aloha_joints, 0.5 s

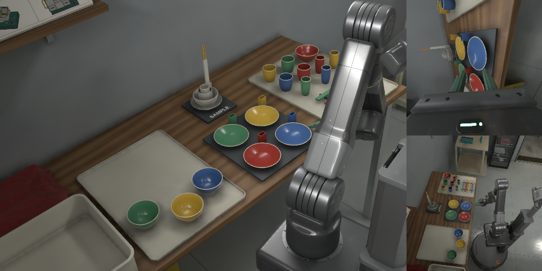R joints 86 42 107 81 56 -55, 255 -366 112, 83 -12 -54, -54 4 -84, 39. Torso joints 470. Base. Camera -329 764 1155, 54 -55 -63, -77 -63 -11
[1.508, 0.735, 1.870, 1.415, 0.980, -0.963, 0.35, 0.470, 0.000, 0.000, 0.000]

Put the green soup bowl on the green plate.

[1.180, 0.379, 1.982, 1.207, 0.782, -0.579, 1.00, 0.470, 0.000, 0.000, 0.000]
